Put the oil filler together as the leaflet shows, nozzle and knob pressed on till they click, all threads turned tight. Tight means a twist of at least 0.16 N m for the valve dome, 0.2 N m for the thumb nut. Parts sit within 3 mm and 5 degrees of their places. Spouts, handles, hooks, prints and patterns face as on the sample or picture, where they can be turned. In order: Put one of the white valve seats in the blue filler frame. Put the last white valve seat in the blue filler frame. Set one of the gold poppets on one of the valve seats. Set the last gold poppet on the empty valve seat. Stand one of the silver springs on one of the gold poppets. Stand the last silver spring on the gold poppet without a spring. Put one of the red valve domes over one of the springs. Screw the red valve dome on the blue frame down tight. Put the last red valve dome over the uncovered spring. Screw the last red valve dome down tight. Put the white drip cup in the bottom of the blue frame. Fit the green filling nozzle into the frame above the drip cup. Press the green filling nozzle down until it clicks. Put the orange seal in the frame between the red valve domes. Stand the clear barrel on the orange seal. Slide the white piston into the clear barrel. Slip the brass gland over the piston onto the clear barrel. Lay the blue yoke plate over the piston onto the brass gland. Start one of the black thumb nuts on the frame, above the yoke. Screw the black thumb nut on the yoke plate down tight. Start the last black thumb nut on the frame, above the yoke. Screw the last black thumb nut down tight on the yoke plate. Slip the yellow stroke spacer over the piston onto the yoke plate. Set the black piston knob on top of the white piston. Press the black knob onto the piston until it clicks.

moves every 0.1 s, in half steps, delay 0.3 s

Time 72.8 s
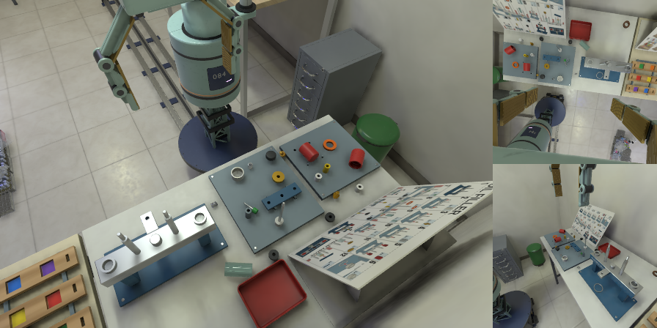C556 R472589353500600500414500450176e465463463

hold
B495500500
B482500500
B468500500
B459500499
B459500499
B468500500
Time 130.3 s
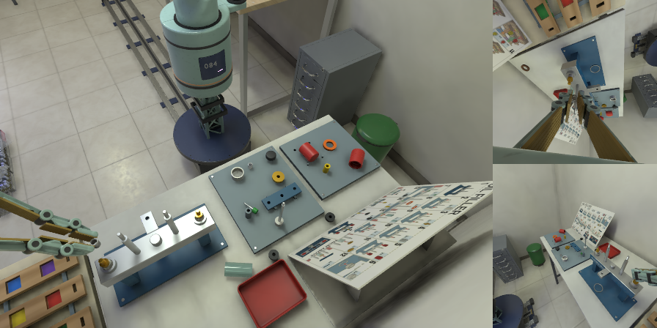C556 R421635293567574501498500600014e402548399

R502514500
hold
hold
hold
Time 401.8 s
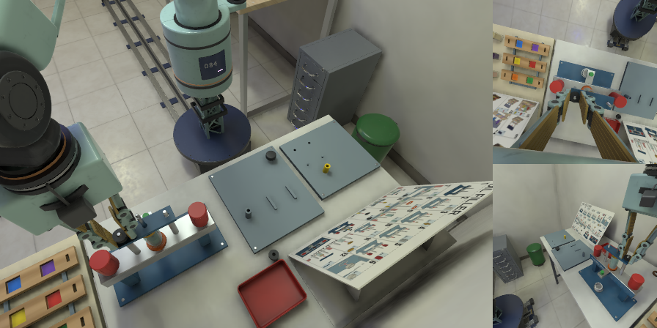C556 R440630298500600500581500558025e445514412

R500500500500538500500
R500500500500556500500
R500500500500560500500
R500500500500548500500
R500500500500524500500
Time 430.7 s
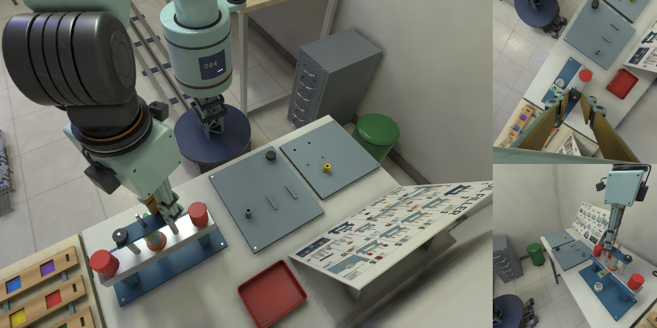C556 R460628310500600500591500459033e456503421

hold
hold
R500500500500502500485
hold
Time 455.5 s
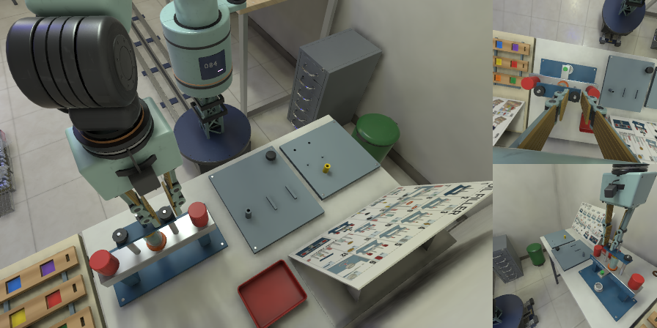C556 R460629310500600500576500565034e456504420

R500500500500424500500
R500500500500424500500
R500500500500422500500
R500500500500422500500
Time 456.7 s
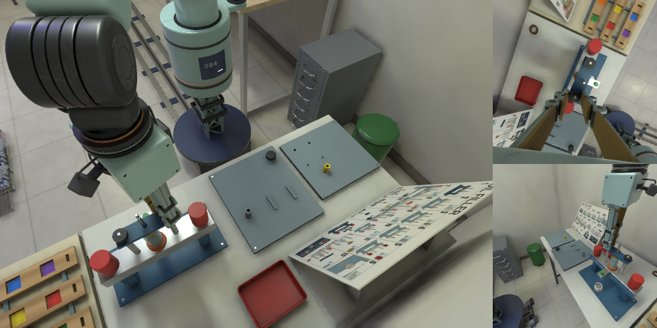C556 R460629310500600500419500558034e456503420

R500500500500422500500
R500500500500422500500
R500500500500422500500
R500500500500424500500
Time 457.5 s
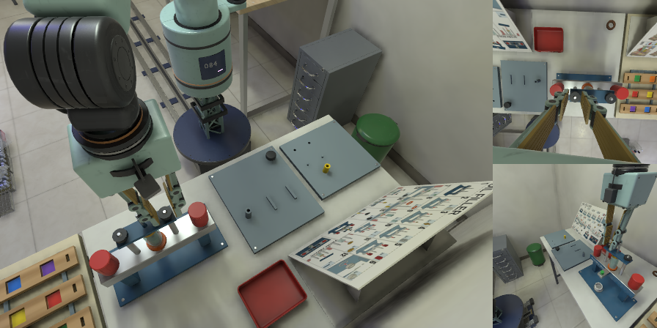C556 R460629310500600500416500445034e456504420

R500500500500422500500
R500500500500424500500
R500500500498424500500
R500500500498422500500
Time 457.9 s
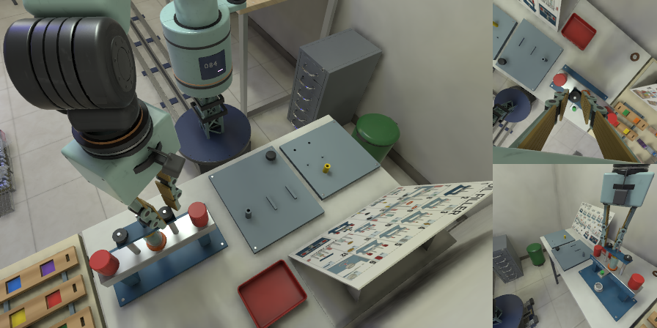C556 R460629310500600500456500410034e456504420

R500500502500428500500
R500500500500460500500
R500500500500488500500
hold
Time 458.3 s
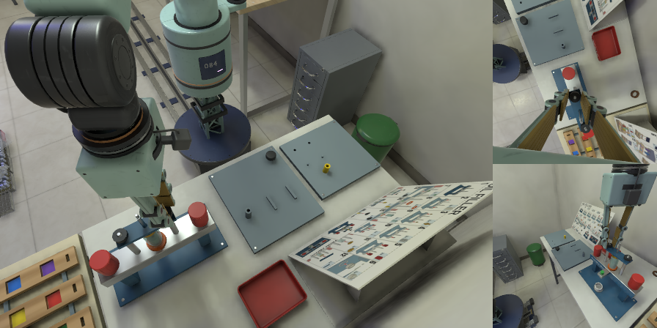C556 R460629310500600500520500402034e456504420

hold
R500500500500502500485
hold
hold
hold
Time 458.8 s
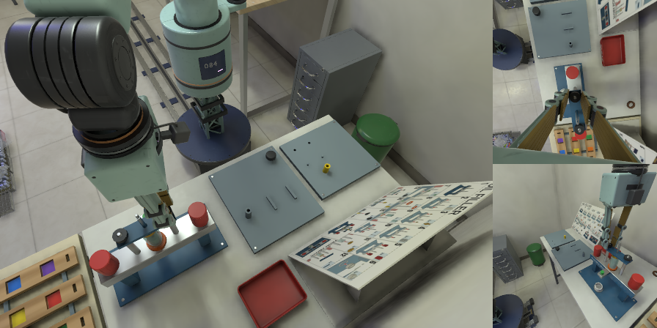C556 R460629310500600500525500403034e456504420

R500500500500508500500
R500500500500538500500
R498500500500568500490
R498500500500578500500
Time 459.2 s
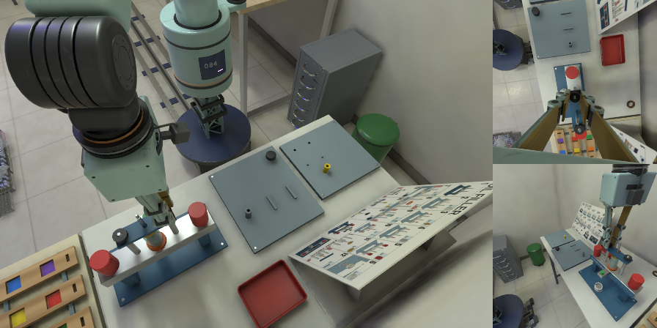C556 R460629310500600500524500403025e456504420

R500500500500580500500
R500500500500580500500
R500500500500580500500
R500500500500580500500
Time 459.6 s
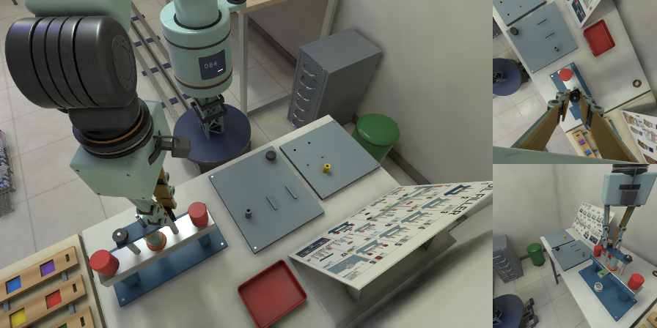C556 R460629310500600500474500403025e456504420

R500500500500580500500
R500500502500580500500
R500500502502580500500
R500500502502580500500
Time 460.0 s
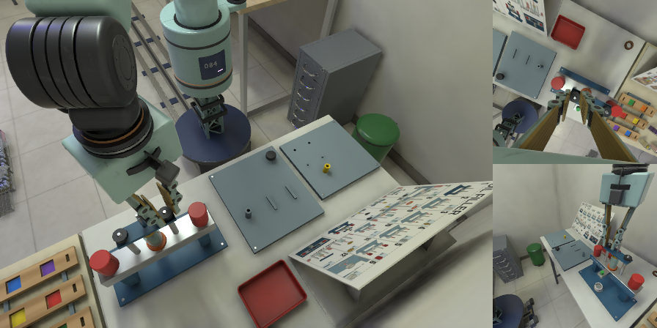C556 R460629310500600500428500431025e456504420

R500500502500580500500
R500500502500580500500
R500500502500580500500
R500500502500576500500
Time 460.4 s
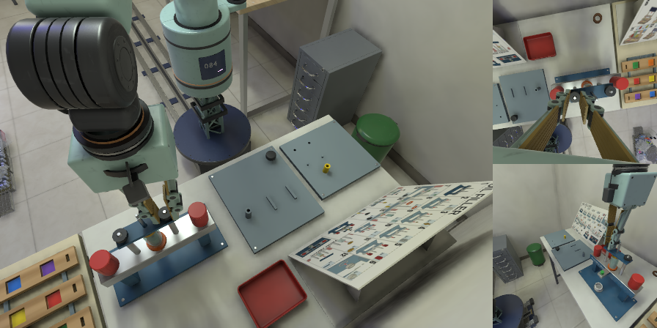C556 R460630310500600500400500494025e456504420

R500500502500556500500
R500500502500534500500
R500500500500526500500
R500500500502526500500
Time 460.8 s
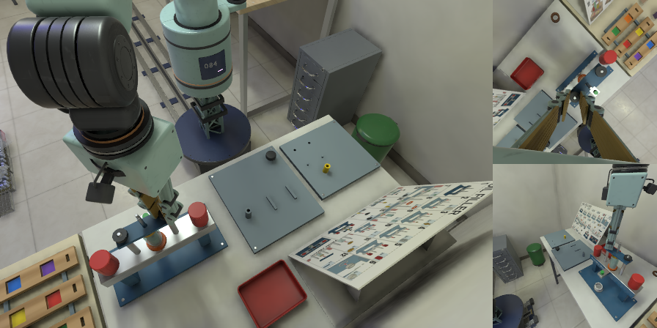C556 R460630310500600500411500545025e456503420

R500500500502526498500
R500500502500526500500
R500500502500526500500
R502500502500538500500
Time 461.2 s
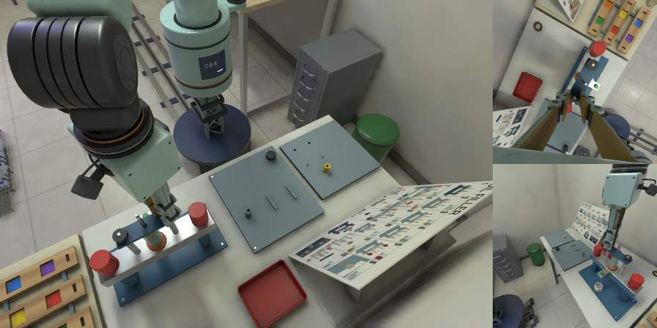C556 R459630310500600500426500567025e456504420

R500500500500560500500
R500500500500576500500
R500500500500580500500
R500500500500582500500
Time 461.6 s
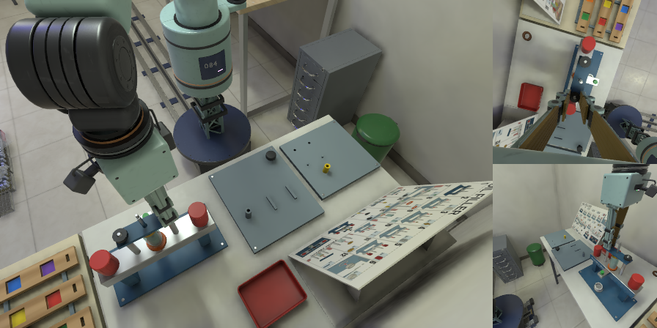C556 R459630310500600500448500585025e456504420

R500500500500580500500
R500500500500580500500
R502500500500576500500
R500500500500482500500
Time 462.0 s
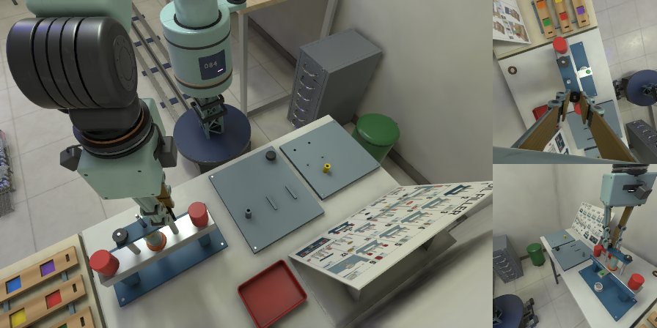C556 R459630310500600500507500600025e456504420

hold
hold
hold
hold
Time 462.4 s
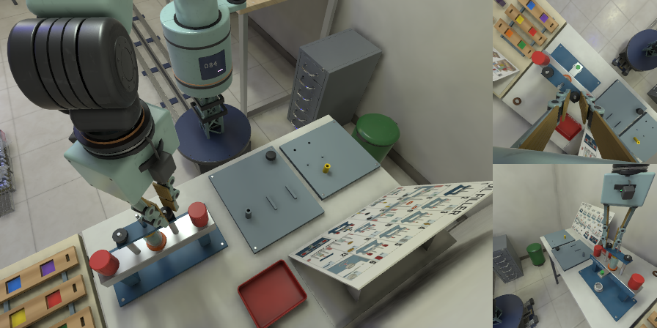C556 R460630310500600500528500596025e456504420

R500500500500528500500
R500500500500554500500
R498500500500554500500
R498500500500540500500
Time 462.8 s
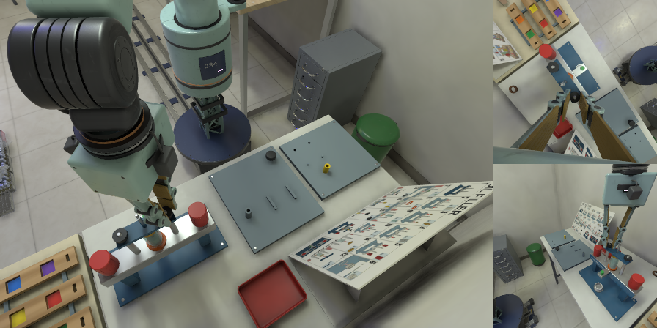C556 R460630310500600500524500597025e456504420

R500500500500526500500
R500500500500516500500
R500500500500510500500
hold
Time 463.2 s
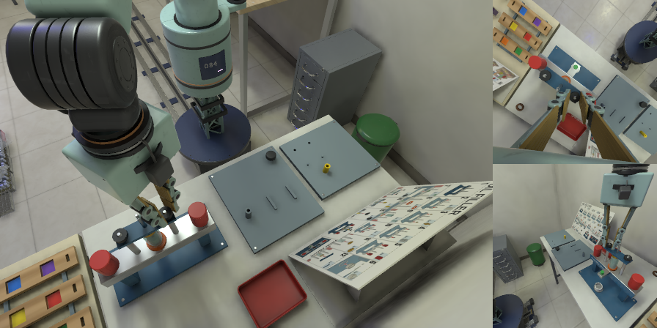C556 R459630310500600500555500584025e456504420

hold
R500500500500504500510
R500500500500504500508
hold
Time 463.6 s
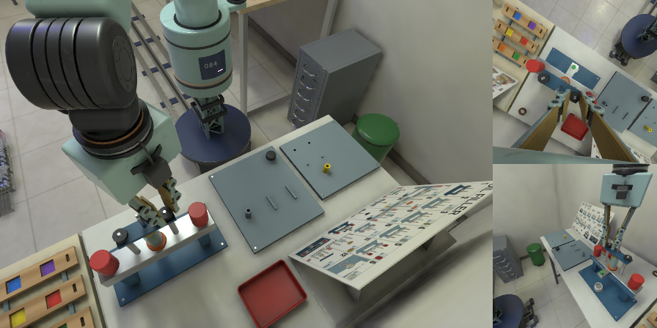C556 R459630310500600500558500581025e456504420

hold
hold
hold
hold
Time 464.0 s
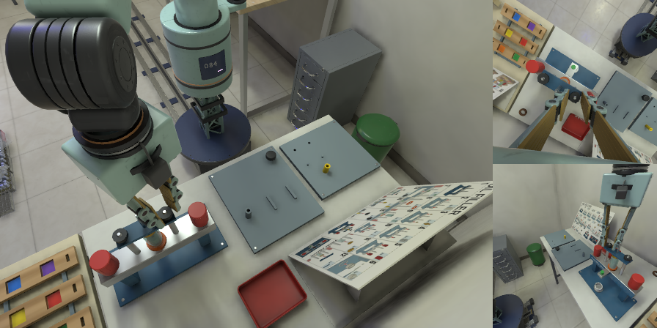C556 R459630310500600500559500580034e456504420

hold
R500494500
R500488500
R500476500
R504468503
R515468508
R528476516500498500500
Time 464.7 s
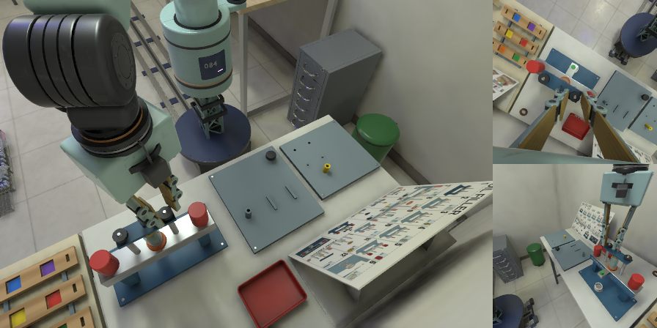C556 R459628310500600500560500580034e456503420

R545488526
R560498535500496500500
R573508540500494500500
R580518548502494500500
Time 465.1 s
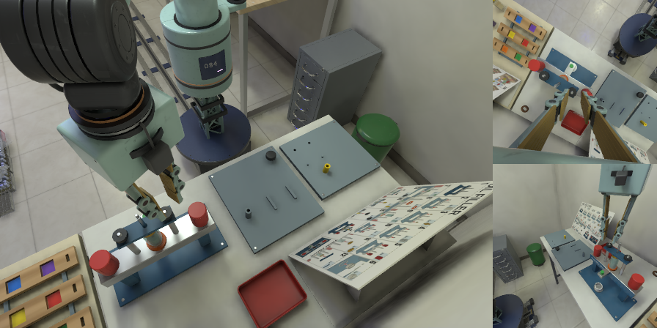C556 R464622312500600500559500581034e459499425

R586522550502494500500
R588526551500492500500
R586532550500492498500
R584532550502492498500
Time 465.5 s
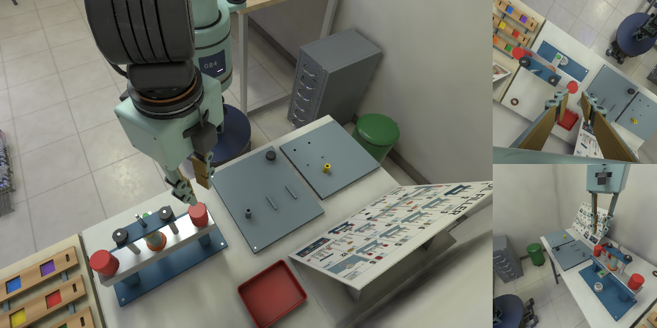C556 R480624322499600500556501583034e468494431

R584534548502490498500
R586536550502490498500
R584536550500490498500
R582536548500490498500
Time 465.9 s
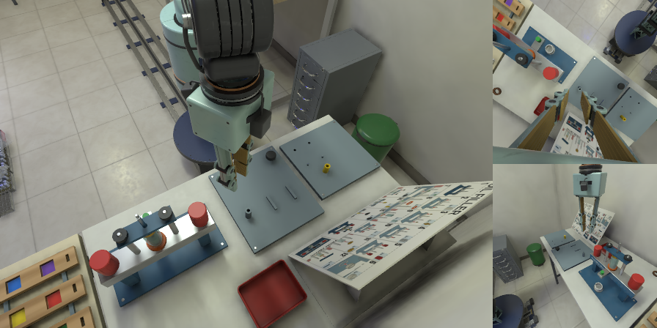C556 R499631333499600499550501586034e478492436

R582538548503490496500
R582540548503490496500
R582542548502490498500
R582544548500490498500
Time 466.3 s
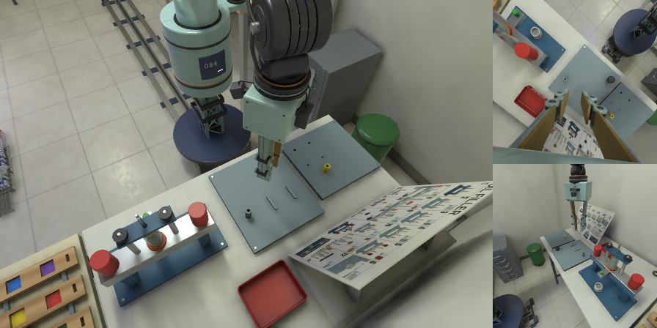C556 R518639344498600499543502590034e488492439

R580546546500492498500
R578546547501492496500
R579548545501492496500
R575550545502494498500
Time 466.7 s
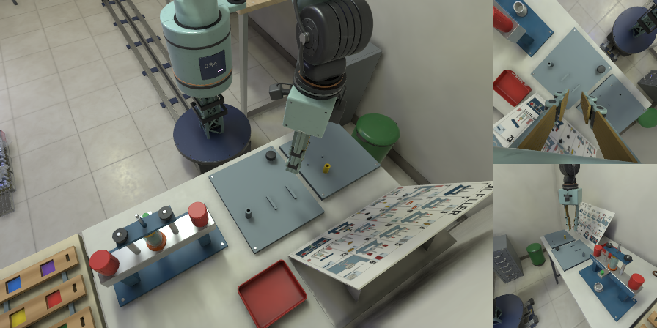C556 R534648353499600499537501593034e496493440

R571552542502494498500
R562550535
R547546527501496496500
R535546521
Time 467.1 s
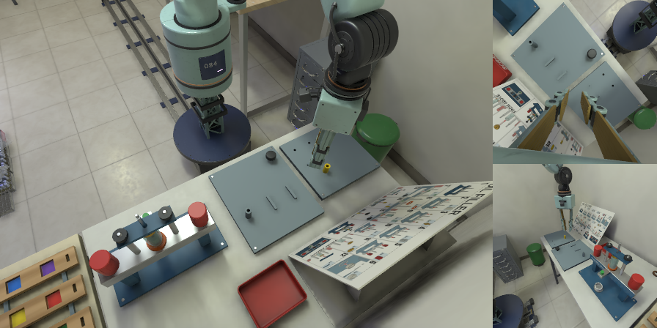C556 R553660364498600500531501595034e511499441

R521540511
R509536505500498498500
R502526500
R500514500
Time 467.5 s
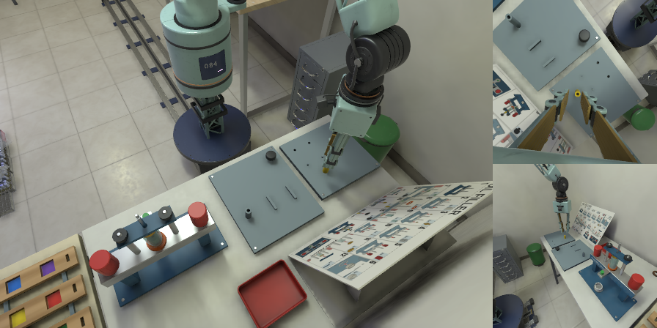C556 R563671370499600500529500596034e518504440

R498506500
hold
hold
hold
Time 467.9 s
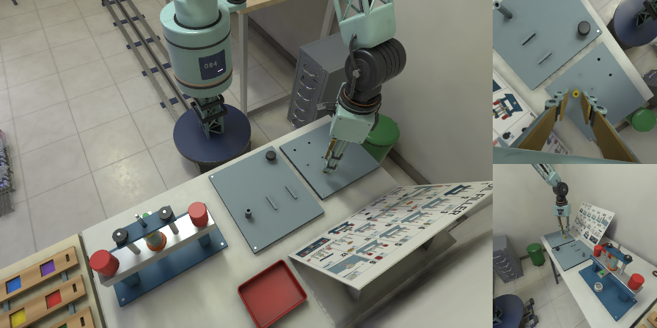C556 R564675370499600500528500596034e519506439

R502508502500500500503
R501516504
R499526504
R500528502
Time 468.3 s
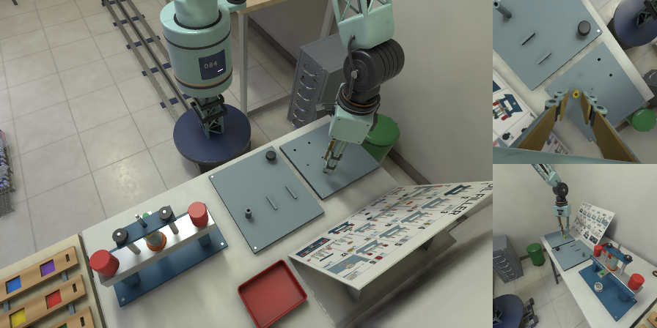C556 R564676370500600500528500596034e519506438

R500522500
R500514500
hold
hold
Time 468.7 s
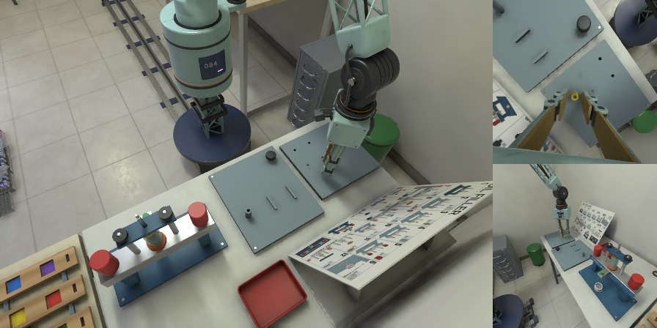C556 R564682371500600500528500596037e520509436

R500500500
hold
R500502500500500500475
hold
hold
